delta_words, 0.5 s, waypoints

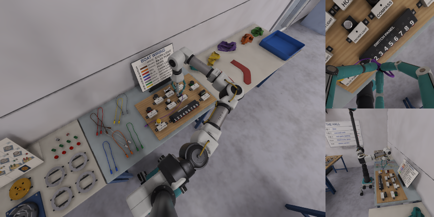R 119 825 556, 15 98 -14, 76 -21 -62, 7, tips 0 -12 199, 8 4 199, -7 4 199. Base. Camera 1101, 0 89 46, 100 0 0

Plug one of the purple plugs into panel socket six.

R right 75 down 113 away 12 tipnear 14 cw 9 tipright 15 close 7t500500500i492499497m508499498
